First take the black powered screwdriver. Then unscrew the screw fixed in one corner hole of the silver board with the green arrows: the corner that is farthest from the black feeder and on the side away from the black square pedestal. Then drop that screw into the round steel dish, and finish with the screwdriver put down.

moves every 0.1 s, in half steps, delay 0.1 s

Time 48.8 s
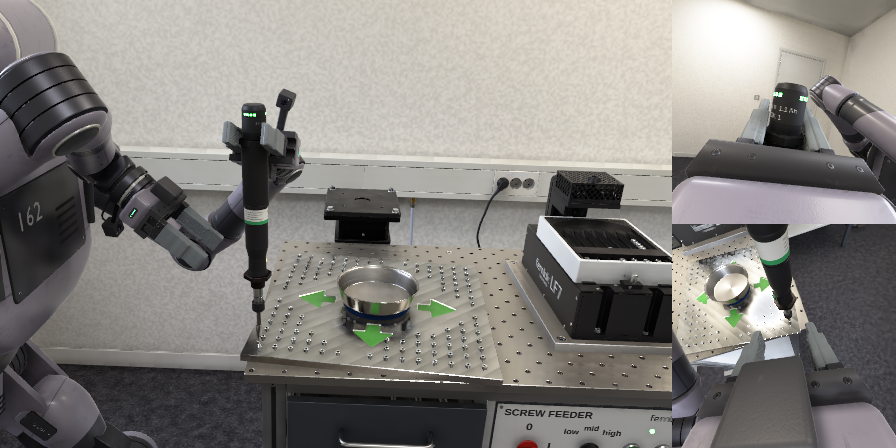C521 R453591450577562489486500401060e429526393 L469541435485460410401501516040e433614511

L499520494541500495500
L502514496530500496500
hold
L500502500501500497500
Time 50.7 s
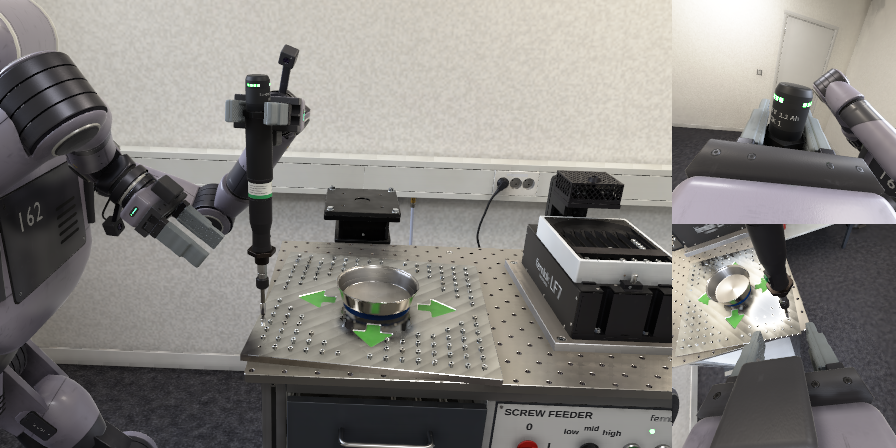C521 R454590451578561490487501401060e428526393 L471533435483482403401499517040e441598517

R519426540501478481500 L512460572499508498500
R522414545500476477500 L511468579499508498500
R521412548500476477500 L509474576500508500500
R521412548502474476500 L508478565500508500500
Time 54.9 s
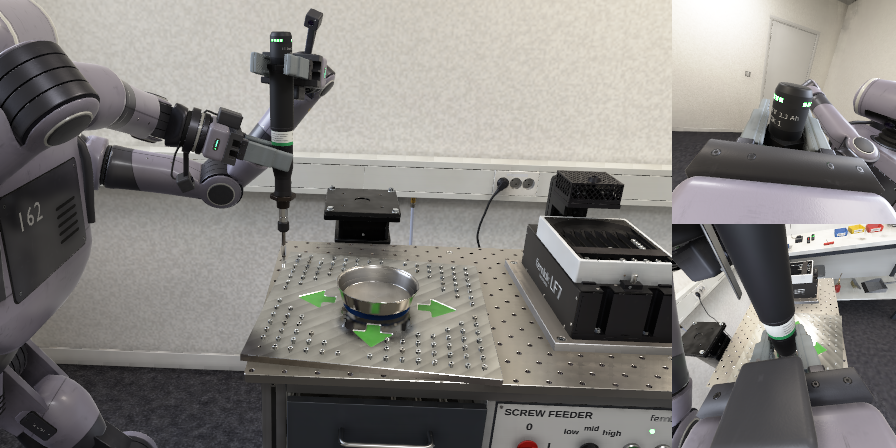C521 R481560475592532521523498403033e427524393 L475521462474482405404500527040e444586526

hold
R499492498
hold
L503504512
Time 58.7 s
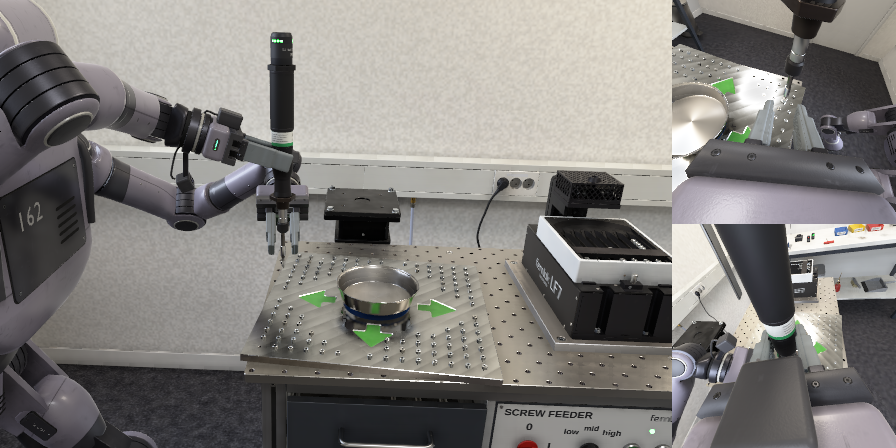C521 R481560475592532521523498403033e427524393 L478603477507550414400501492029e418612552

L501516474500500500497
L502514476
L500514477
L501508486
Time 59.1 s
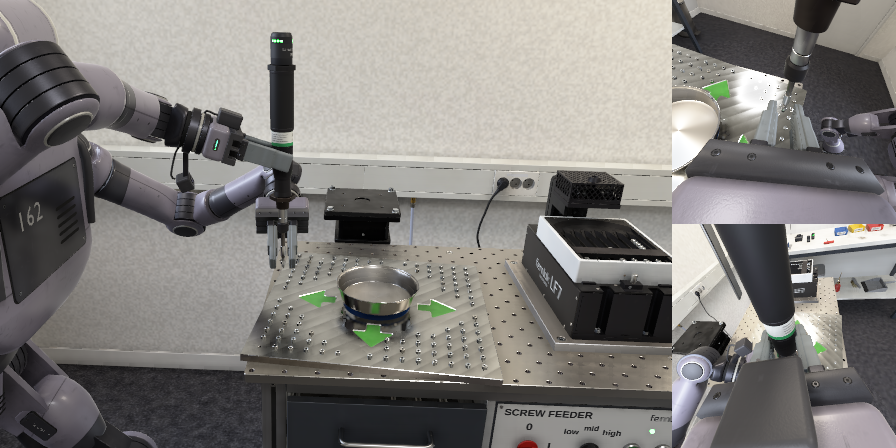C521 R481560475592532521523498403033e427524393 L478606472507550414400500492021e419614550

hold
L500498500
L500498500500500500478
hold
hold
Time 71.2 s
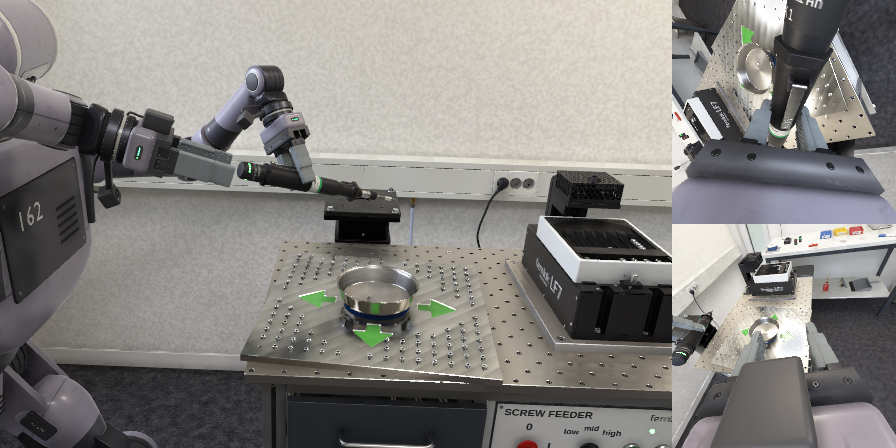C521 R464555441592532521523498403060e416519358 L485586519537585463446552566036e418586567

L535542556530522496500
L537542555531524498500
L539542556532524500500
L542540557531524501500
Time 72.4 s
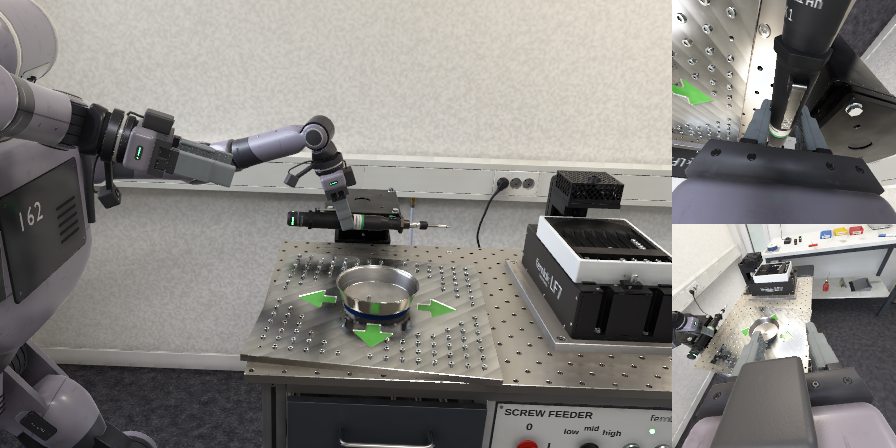C521 R464555441592532521523498403060e416519358 L509618550533594504495497600036e423587563

L506524503508510493500
L502508499503504498500
hold
hold
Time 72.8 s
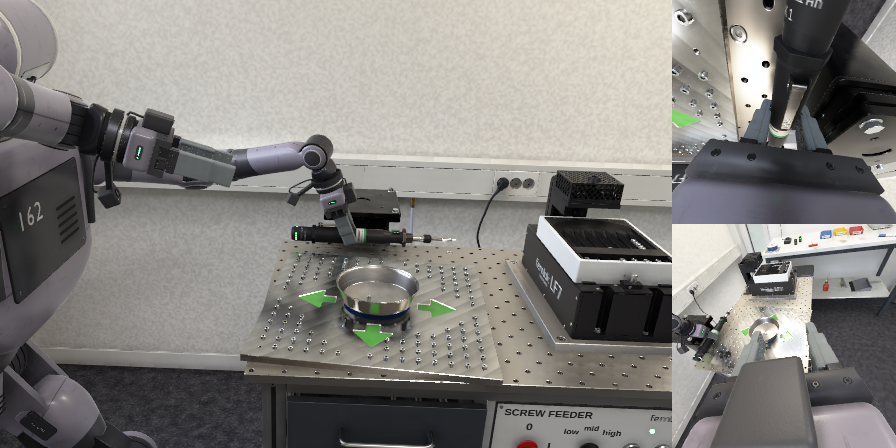C521 R464555441592532521523498403060e416519358 L511626551537593508503490599036e422590563

hold
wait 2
L499490498
hold
hold
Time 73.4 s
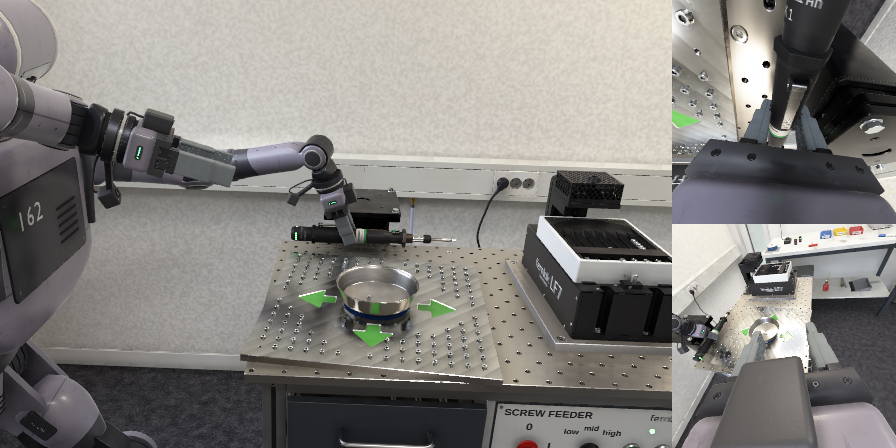C521 R464555441592532521523498403060e416519358 L510626551536593508503490599036e422590563

hold
L502504499
L502512499501500497500
L502514499
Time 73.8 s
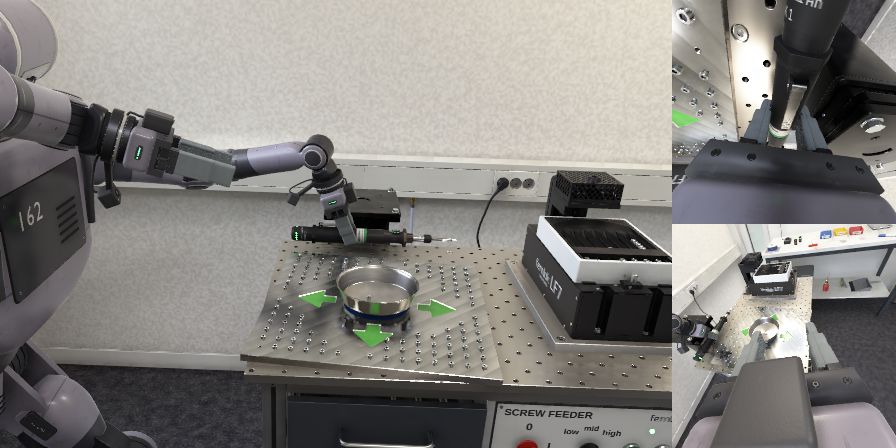C521 R464555441592532521523498403060e416519358 L511626551537593508503490599036e422590563

L500508500
L500504500
L500502500
hold
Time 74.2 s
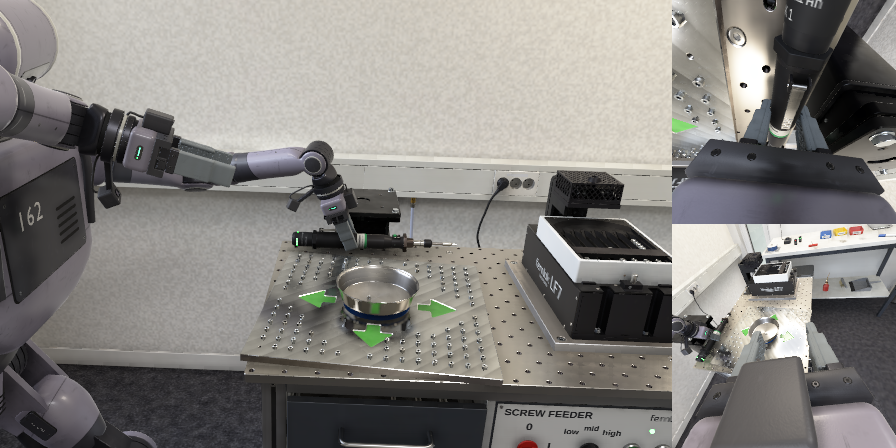C521 R464555441592532521523498403060e416519358 L511629551537592509503490599036e422592563

hold
hold
L500500500
L498502501
hold
L498504501
hold
hold
L498504501500500500516
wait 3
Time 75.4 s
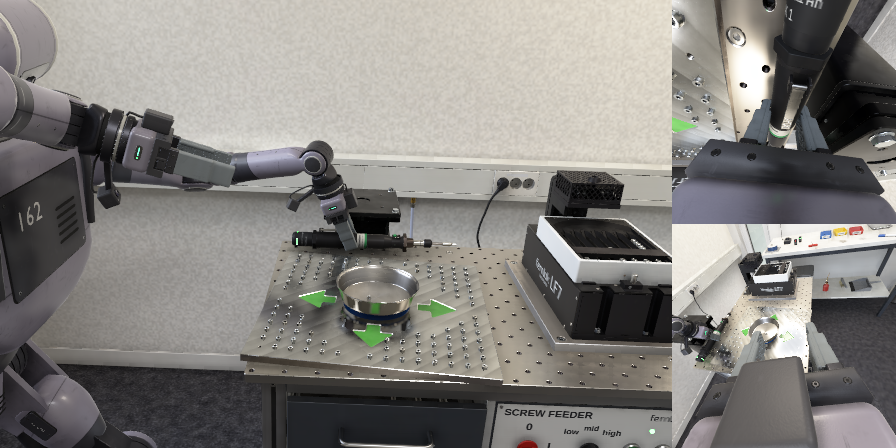C521 R464555440592532521523498403060e416519358 L511629551537592508503490599041e421592563

hold
hold
L499494498
L495482499
L487466498
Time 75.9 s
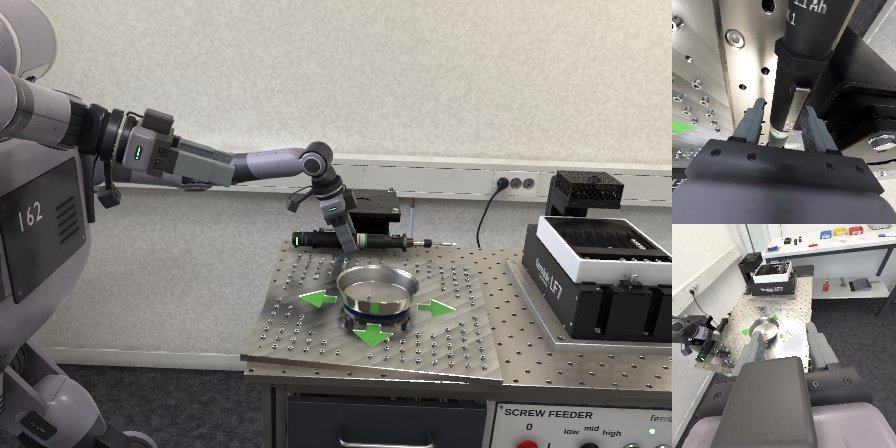C521 R464555441592532521523498403060e416519358 L511629551537592508503490599052e421591563

L482454497
L478446494
L475440493
L474436492
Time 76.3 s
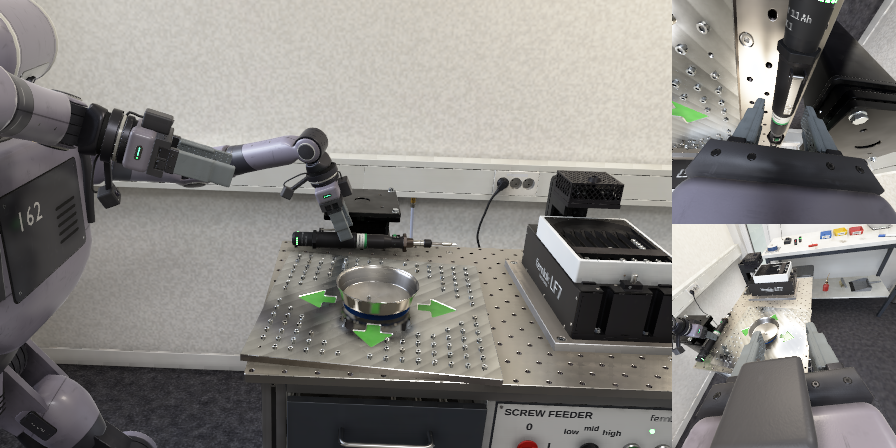C521 R464555440592532521523498403060e416519358 L507619550537592509503490599052e420588566

L472434491
L471428489
L467422487
L469426486
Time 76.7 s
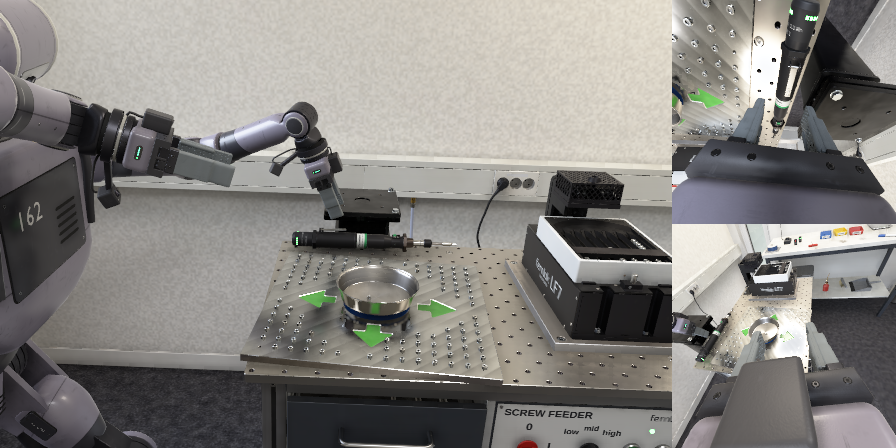C521 R464555440592532521523498403060e416519358 L501604548538592509503490599052e419584567

L474442487
L483462491
hold
hold
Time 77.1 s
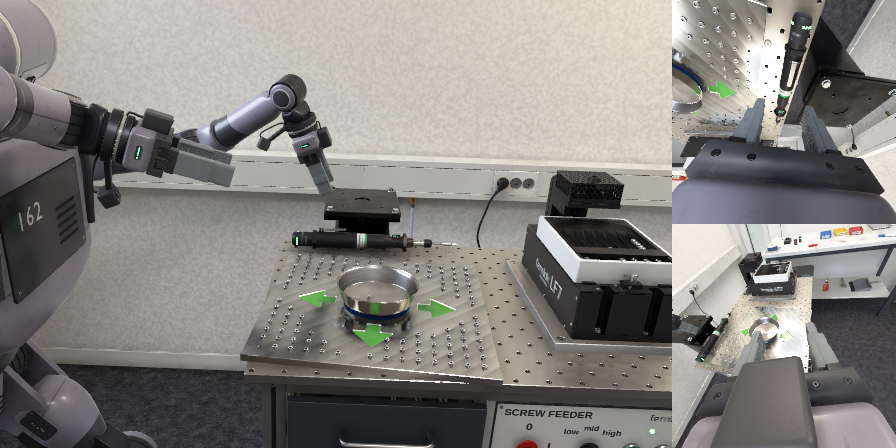C521 R464555440592532521523498403060e416519358 L496594546537592509503490599052e420581568

hold
L500500500
hold
hold
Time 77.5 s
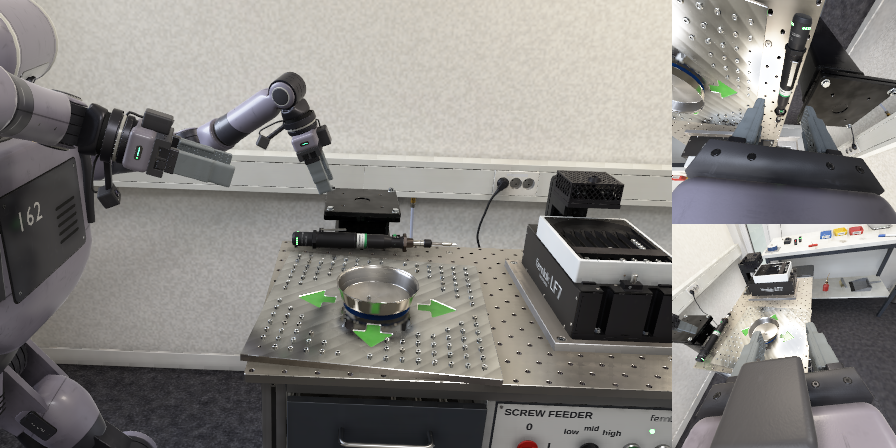C521 R464555440592532521523498403060e416519358 L496593546537592509503490599052e420581567

hold
hold
hold
hold
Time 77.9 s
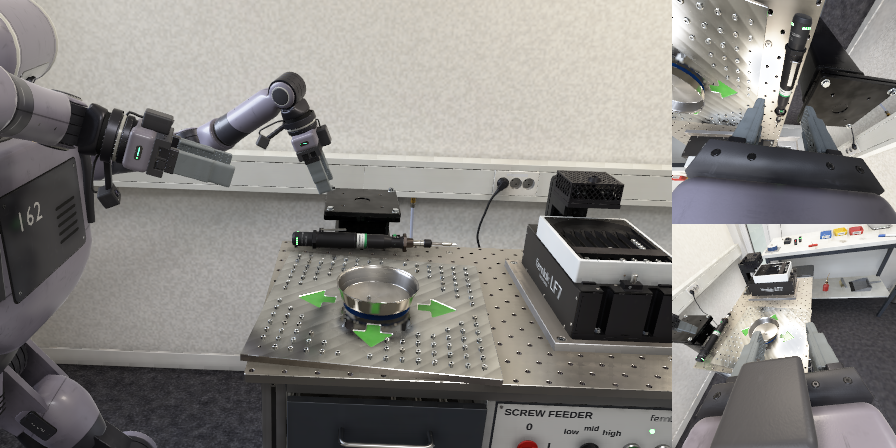C521 R464555440592532521523498403060e416519358 L496593546537592509503490599052e420581567

done
